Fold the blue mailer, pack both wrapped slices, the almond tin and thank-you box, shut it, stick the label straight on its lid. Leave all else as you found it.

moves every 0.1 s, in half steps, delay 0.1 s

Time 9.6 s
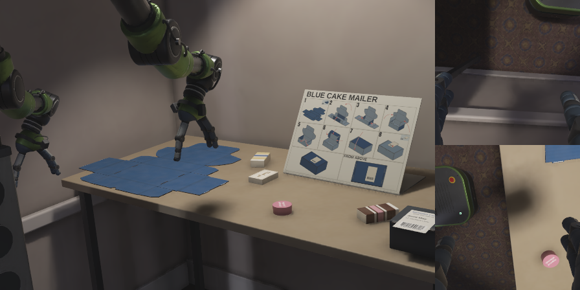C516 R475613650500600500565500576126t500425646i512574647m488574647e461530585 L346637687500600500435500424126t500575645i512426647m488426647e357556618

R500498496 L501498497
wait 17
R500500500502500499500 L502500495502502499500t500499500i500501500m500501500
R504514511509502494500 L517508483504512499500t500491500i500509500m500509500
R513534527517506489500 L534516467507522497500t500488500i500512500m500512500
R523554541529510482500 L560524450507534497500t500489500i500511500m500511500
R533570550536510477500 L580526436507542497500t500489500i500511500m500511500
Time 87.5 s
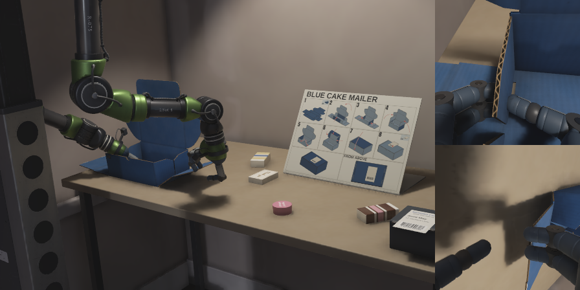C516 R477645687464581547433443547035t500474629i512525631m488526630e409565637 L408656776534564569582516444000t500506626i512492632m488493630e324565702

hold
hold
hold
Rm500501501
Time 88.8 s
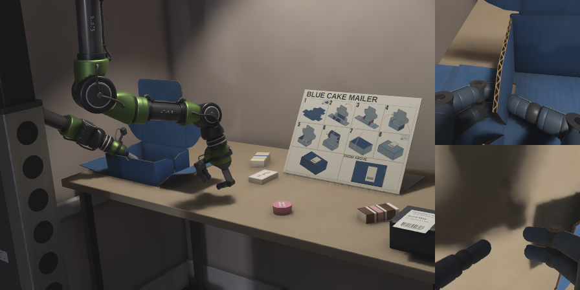C516 R485653684479592534426463556034t500474629i512525631m488525631e412565637 L408655776536562570581516444000t500507626i512491633m488492631e324565701

R509534501472506463500 L499500496506500494500
R503522501480504475500
hold
Lt500497498
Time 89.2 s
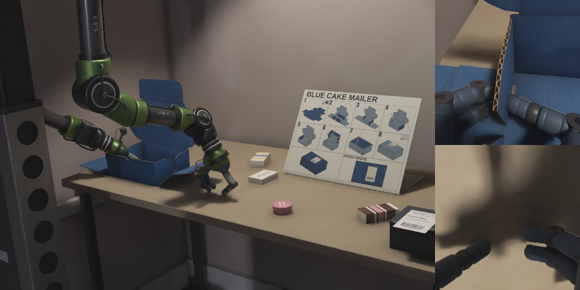C516 R488659683499598519423487562034t500474629i512525631m488525631e413565636 L408655776536562570582516444000t500507626i512491633m488492631e324565701

hold
R498500501499500498500
hold
hold
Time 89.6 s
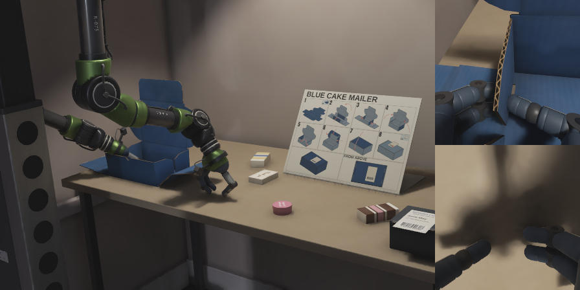C516 R488659683501599517423490563034t500474629i512525631m488525631e413565636 L408655776536562570582516444000t500507626i512491633m488493631e324565701

hold
R487502505495502493500 Lt500495497i500506496m500505498
R474504511491504488500 Lt500491494i500510494m500509496
R462502524497502497500 Lt500488491i500513492m500511494
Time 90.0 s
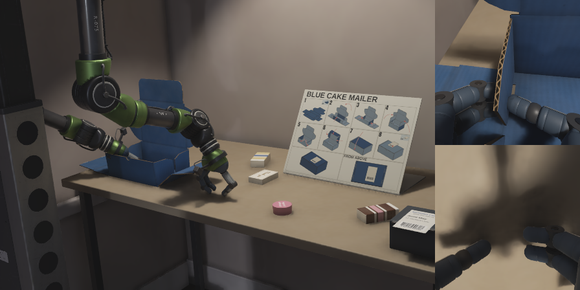C516 R488659683502599516423491563034t500474629i512525631m488525631e413565636 L408655776536562570582516445000t500507626i512491633m488493631e324565701

R455498535510498511500 Lt500488491m500511494
R450488544522494526500 Li500513492
R445482548529494534500 Li500512492
R442474551533492537500 Lm500512494
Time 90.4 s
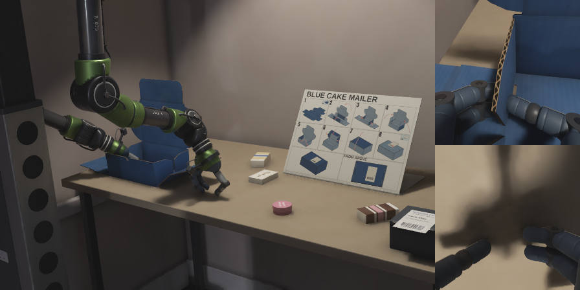C516 R482659688500598519423488563034t500474629i512525631m488525631e413565634 L408655777536562570582516444000t500506625i512492632m488493630e324565701

R439470554533492539500
R436466557533492539500
R432464559533492537500
R426466561530494536500
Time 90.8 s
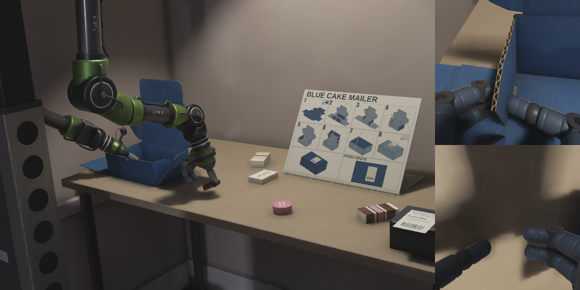C516 R472655696479591535426462556034t500474629i512525631m488525631e411565633 L408655776536562570582516445000t500506625i512492632m488493630e324565702

R420468561526494531500
R420466561519496523500
R424460560m500499499
R433450554
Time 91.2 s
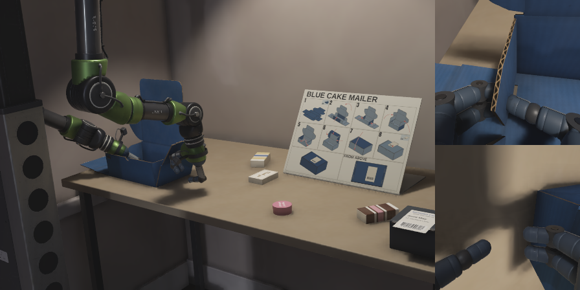C516 R460650706463581546433442546034t500474629i512525631m488525631e410565632 L408655776536562570582516445000t500506625i512493632m488493630e324565701

R441442547
R447440543
R449446542m500501500
R446464545498500501500
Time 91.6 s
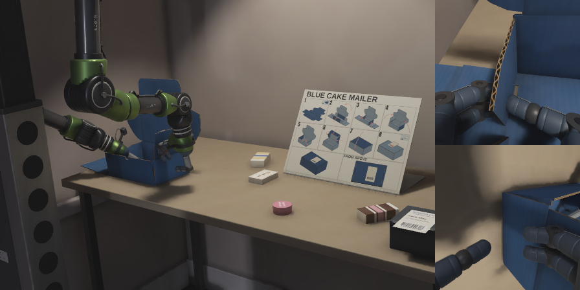C516 R450642714461579548434440545033t500474629i512525631m488524630e411564629 L408655777536562570582516444000t500506625i512492632m488493630e324565701

R445482548496500501500
R456496537m500501501
Ri500504502
hold
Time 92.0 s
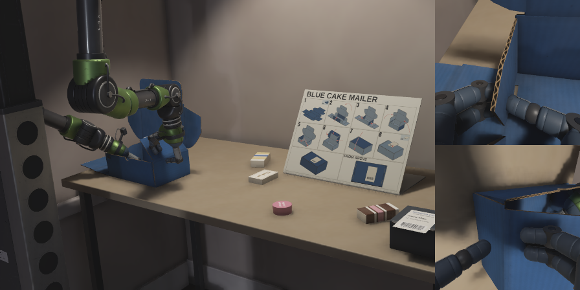C516 R442637721461579547434440546032t500474629i512522629m488525630e413564628 L408655776536562570582516444000t500506625i512493632m488493631e324565701

Ri500506503
hold
Ri500507504 Lt500489493m500512493
R496504501497500499500
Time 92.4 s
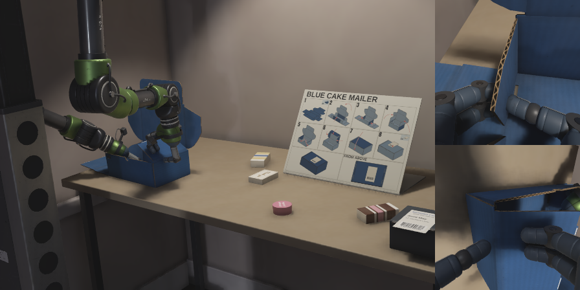C516 R441637722460579546434440546033t500474629i512523629m488525631e414565629 L408655776536562570582516444000t500506625i512493632m488493631e324565702

R492512503485504493500i500507504
R487518505474508488500
R487522505469510484500
R489520504469508486500
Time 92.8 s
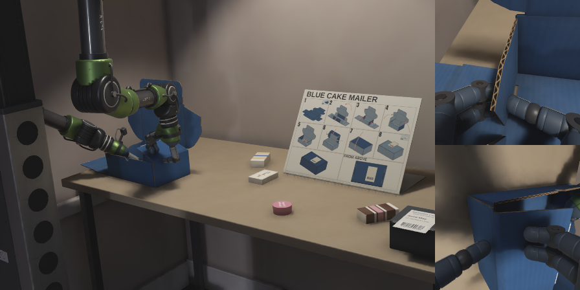C516 R440638722463583542434444550035t500474629i512526631m488525631e415565630 L408655776536562570582516444000t500506625i512493632m488493631e324565702

R494518500470504488500
R496518499472502489500i500501502
R497518499471500489500
R497520499471500491500i500499501
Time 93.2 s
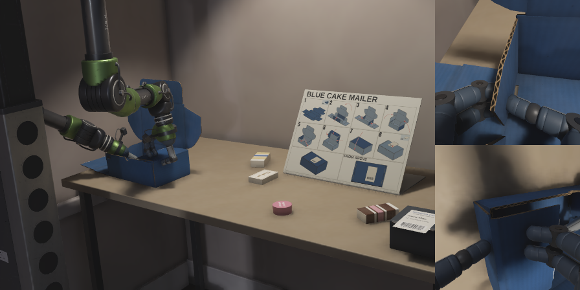C516 R439641723470591530432458560036t500474629i512529632m488525631e418565636 L408655776536562570582516444000t500506625i512493632m488493631e324565702

R497520497471500491500t500502500i500505501m500499500
R495522498472498493500t500504498i500502499m500497499
R497522497472498493500i500501499 Lm500513492
R497524497472498493500
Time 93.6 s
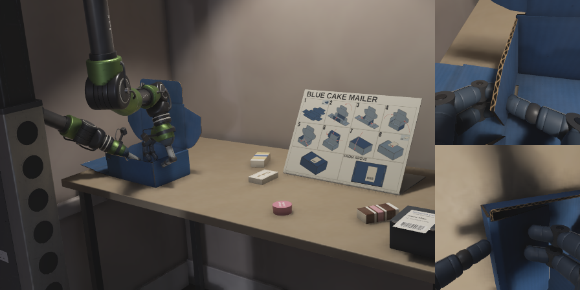C516 R439644722475595516430470565036t500475629i512531633m488525630e420566643 L408655776536562570582516444000t500506625i512493632m488493631e324565702

R497526497472498493500t500501500i500499499
R495528498471496496500m500499501
R496532499465496498500
R496538499458494501500
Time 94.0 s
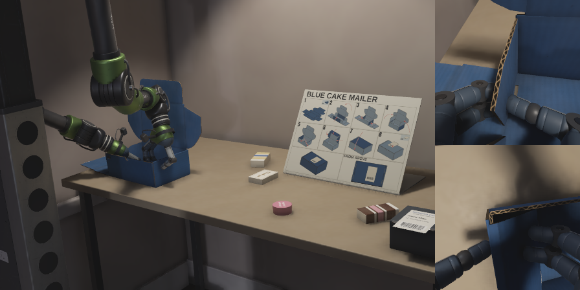C516 R438647722478598502429483568034t500476628i512530632m488524629e422565652 L408655776536562570582516444000t500506625i512493632m488493630e324565701

R497540499456494501500t500503500i500499500m500498500
R497536499458492502500t500505499i500498498m500496499
R497524497469494503500t500506499
Rt500506498i500498498m500496499
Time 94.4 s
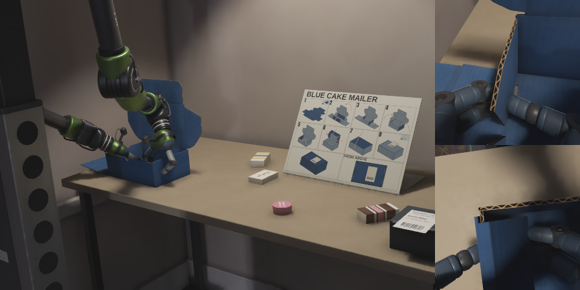C516 R438653721478595480426497568034t500475628i512529631m488523629e424562668 L408655776536562570582516444000t500506625i512493632m488493630e324565701

Rt500507498i500498499
Rm500497500
R497504499t500505499i500500501m500498500
Rt500502500i500502501m500499501
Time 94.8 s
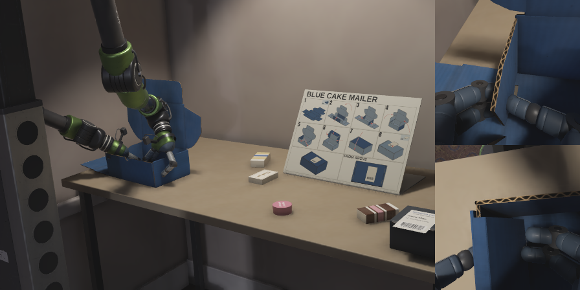C516 R438654721478593472425502567030t500477628i512527629m488521629e425560674 L408655776536562570582516444000t500506625i512493632m488493630e324565701

Rt500503499i500501500m500499500 Lt500492495i500509494m500510494
R501506497498500501500t500508497i500497499m500496499 L499498496t500497498i500503498m500504498
R505510496496498499500m500495498 L499496496t500501500i500499500m500499500
R506512494t500510496i500495498m500493498 Lt500502500i500498500m500498500
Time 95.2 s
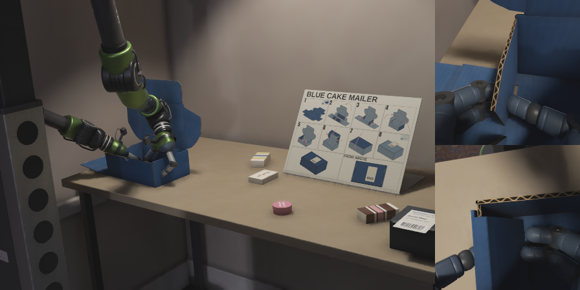C516 R438654721478593472425502566028t500478627i512526630m488521629e425559674 L408655776536562570582516444000t500507625i512492632m488492631e324565701

R506510494t500509497i500495498m500492498 L499496498t500503500i500497500m500497500
R506510494498500501500t500509497m500491498 Lt500504500i500496499m500497500
R507510491t500509497i500497500m500490498 Lt500514502i500487498m500487499
R507510491t500509497i500498500 Lt500516503i500485499m500485500
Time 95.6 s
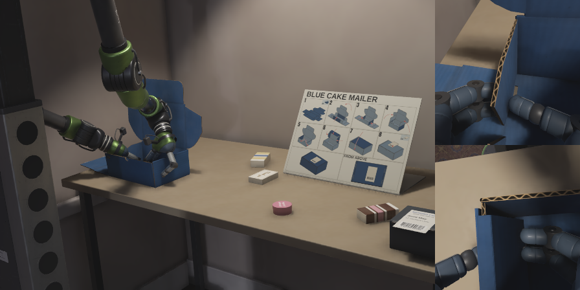C516 R439654720478593471425503566024t500481627i512521628m488522629e426559675 L408655776536561570582515444006t500511626i512488632m488489631e324565701

R507510491i500498500m500488497 Lt500512503i500489499
R507510491 Lm500494500
Rt500509496i500497499m500486496 Lm500498500
Lt500501501
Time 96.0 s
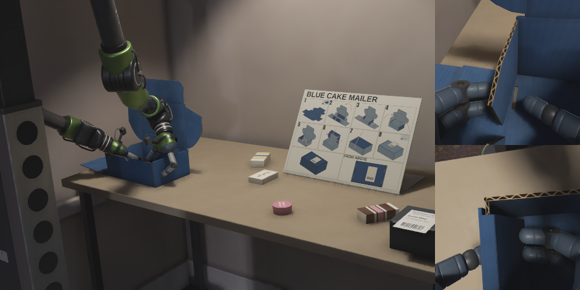C516 R439654720478593471425502566022t500482627i512520628m488523629e426559675 L408655777537561571582515445033t500525629i512475631m488475631e324565701

hold
Rt500509495i500496498m500485495
hold
hold
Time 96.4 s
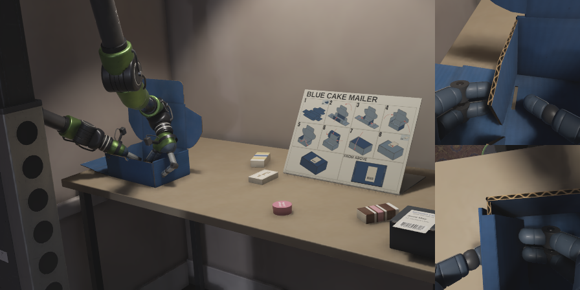C516 R439655720477593471425502566021t500483626i512520627m488523628e426559674 L408655776537561571582515444034t500526630i512475631m488475631e324565701

R504506494t500510495i500495497m500484495
hold
R504504494
Rt500511494i500494497m500483494
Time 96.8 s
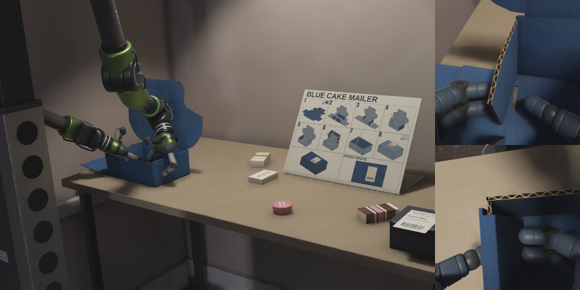C516 R439655720478593471425502566020t500484626i512520627m488522628e426559674 L408655776537561570582515444034t500526630i512475631m488475631e324565701

R504502494t500513494i500492497m500482494
hold
R503502497t500514493i500492497m500482494
Rt500514493i500492497m500483494
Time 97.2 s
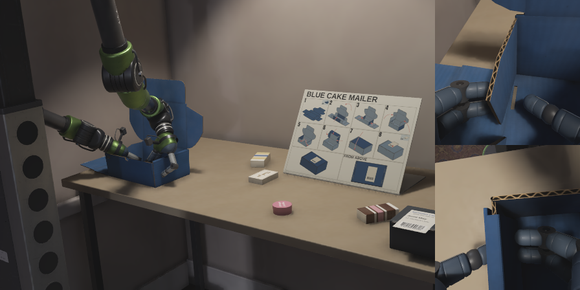C516 R440655719478593470425503566011t500487625i512515626m488516628e426560674 L408655776537561570582515444034t500526630i512475631m488475631e324565701

Rt500514493i500492497m500484494
Rt500513494i500492497m500486494
Rt500512494i500493497m500486494
R499508498t500509496i500495498m500488495
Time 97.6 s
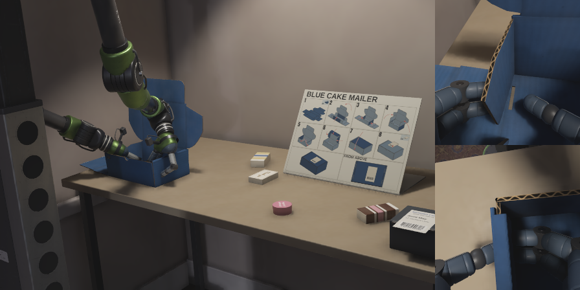C516 R440655719477593470425503566004t500490626i512512626m488511628e426559674 L408655776537561570582515444034t500526630i512475631m488475631e324565701

R499514498t500508497i500497498m500490496
R499520498t500506498i500498499m500491496
R499522498t500505499i500499500m500492497
R499524498t500507497i500501502m500493498
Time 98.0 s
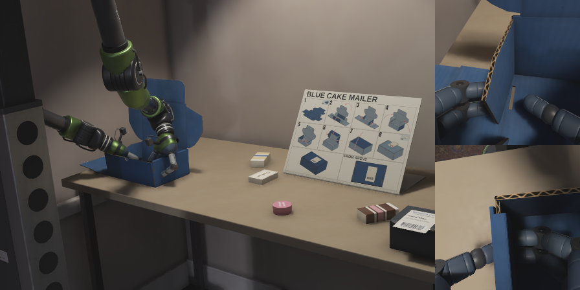C516 R440655719478593470425503566004t500490626i512512626m488511628e426559675 L408654776537560571582515444034t500526630i512475631m488475631e324564701

R499522498t500507497i500502502m500494498
R499520496t500506497
R497518497m500494498
R497520497t500505498
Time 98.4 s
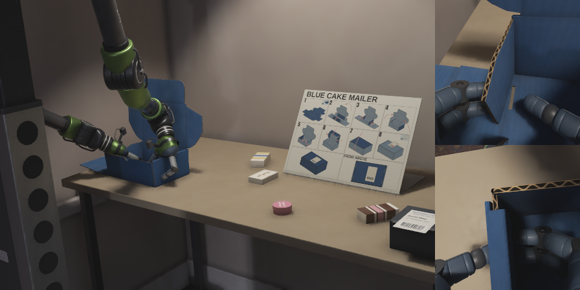C516 R440657719478593470425503566005t500490626i512513627m488512629e426558677 L408655776537561571582515444034t500526630i512475631m488475631e324565701

R497520497
hold
R497516497
hold
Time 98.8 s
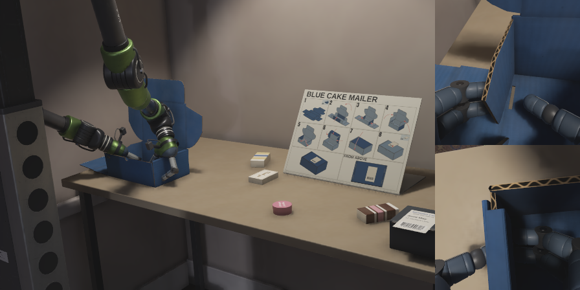C516 R440658719478593471425503566005t500490626i512513627m488512629e427558678 L408654776537561571582515444034t500526630i512475631m488475631e324564701

hold
hold
R499506496498500501500t500508496i500498499m500492497 L495506498482508498500
R499500496500500500500t500509496 L490510495466514500500
R501498496i500497499m500491496 L487494488460516502500
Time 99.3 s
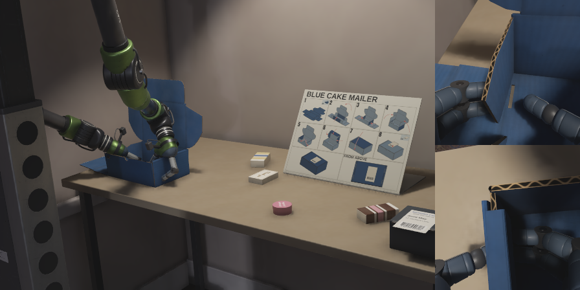C516 R440658719479594472425503566005t500490626i512513627m488512629e426558677 L408655776538564567581513442034t500526630i512475631m488475631e324565701

R499498496t500509495m500490496 L485472478468512505500
Rt500509495i500497499m500489495 L487454458474508510500
Rt500510495i500496499m500488495 L488448445476506511500
R500500494 L493448447477506513500
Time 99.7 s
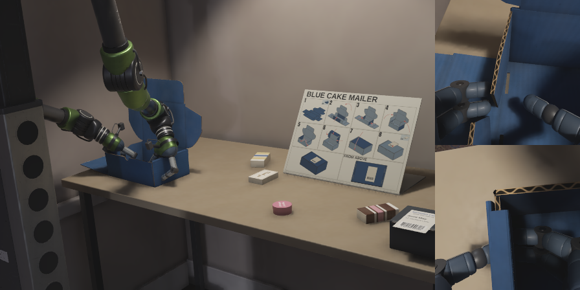C516 R440658720479594472425503566004t500491626i512513628m488512630e426559675 L406652772540576552576503436034t500526630i512475631m488475631e324564698

R502500493 L496446461477506513500
R514502486 L499436485479504512500
R529502475 L498426505483504512500
R545502460m500486493 L494432519498518513500
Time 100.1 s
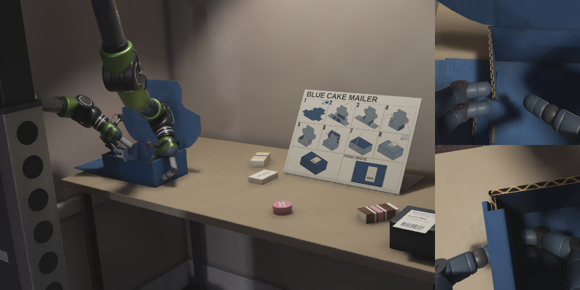C516 R441658719478593472425502566004t500491627i512512628m488513631e426559675 L406643766537584541574500433034t500526630i512475631m488475631e320563695

R558502449500502500500 L491448522512536515500
R564502443 L487472522524556513500
R563502445 L483490519530570512500
R554502450 L481504513533580509500
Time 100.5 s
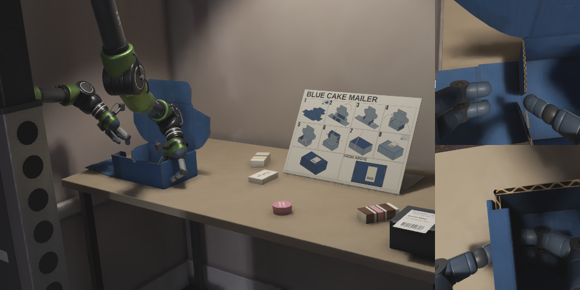C516 R450658712478593472425502566004t500491627i512513628m488513630e428561669 L405635770538584538559509420034t500526630i512475631m488475631e322564695

R545502460 L481510511535588509500
R530502472 L479512508534596505500
L476510504533602503500
L473508508536608500500
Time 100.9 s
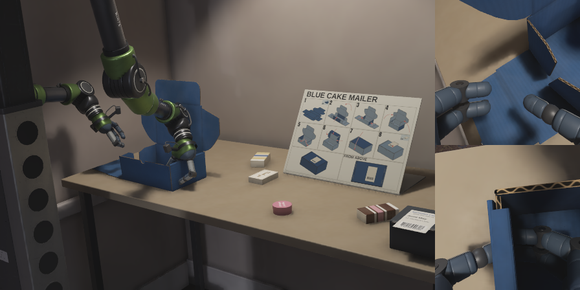C516 R456658706478593472425502566004t500491627i512513628m488513630e429562664 L402636771552579532516528405034t500526630i512475631m488475631e326564698

L471506513538610499500
L470502524542610499500
L469500532547610500500
L471502538548610502500
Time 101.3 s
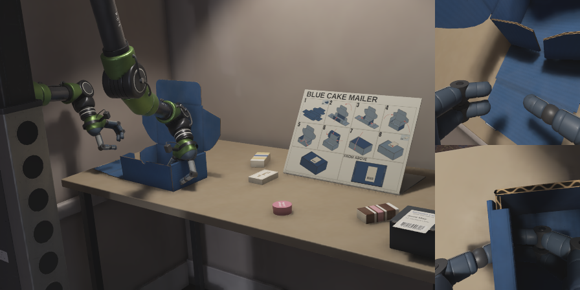C516 R457658706478593472425502566004t500491627i512513628m488513630e429563664 L398637774566574513463548420034t500526630i512475631m488475631e331565704

L474502539548610504500
L477504536543610506500
L479502529539608507500
L479502525533604509500
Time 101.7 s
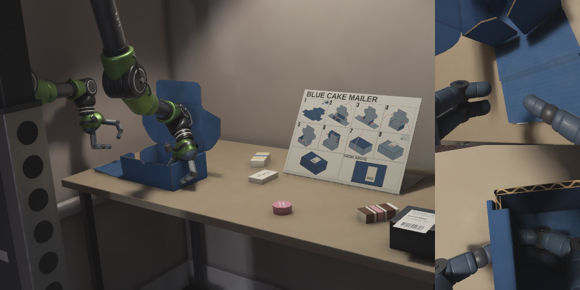C516 R457658706478593472425502566004t500491627i512513628m488513630e429563664 L394638780567574491428561469034t500526630i512475631m488475631e335566712

L480500520529600509500
L479500518525594506500
L479498518524588502500
L482498519525580499500
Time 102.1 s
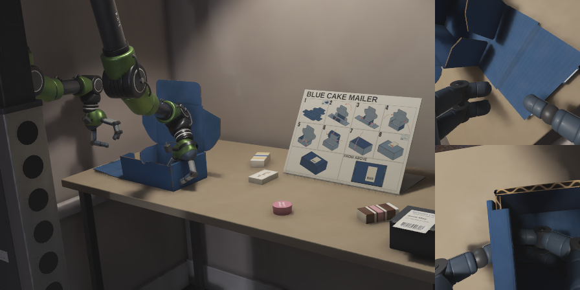C516 R457658706478593472425502566004t500491627i512513628m488513630e429563664 L390638783553579470422560520034t500526630i512475631m488475631e338565719

L482498519526572495500
L488498515519550495500
hold
L496498501
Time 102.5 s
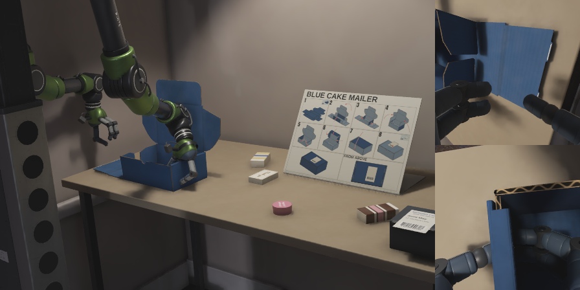C516 R457658706478593472425502566004t500491627i512513628m488513630e429563664 L387638786543582463437557553034t500526630i512475631m488475631e339565720

hold
hold
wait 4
L501498496
hold
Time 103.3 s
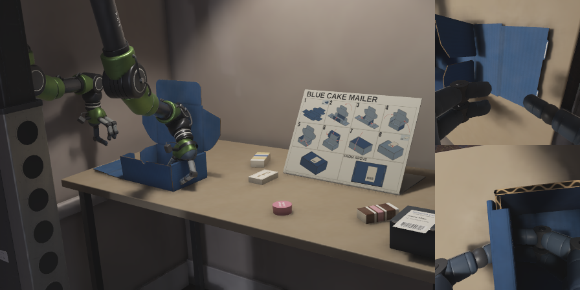C516 R457658706478593472425502566004t500491627i512513628m488513630e429563664 L387638786542583463438556555034t500526630i512475631m488475631e338565720

hold
L499498498
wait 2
R499504496498498501500t500504497i500498499m500493496 L499524498
R497504497496496501500t500501500i500499500m500499500 L499550498
R497498497t500499500i500501500m500501500 L496574495
R497492499499498503500t500497500i500503500m500503500 L494584496502498499500
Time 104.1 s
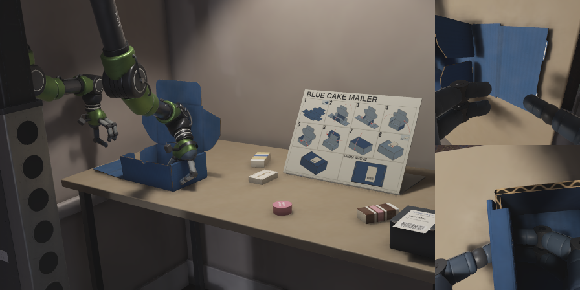C516 R457658706478593472425502566005t500491627i512513628m488513630e429562664 L387641786542583463438556555034t500526630i512475631m488475631e339565721

R501490502511502500500t500496500i500504500m500504500 L496580495
R507490508525504499500t500496500i500504500m500504500 L500568494
R512492510538506499500i500502500 L502544493
R516492513542508499500t500496501i500500501
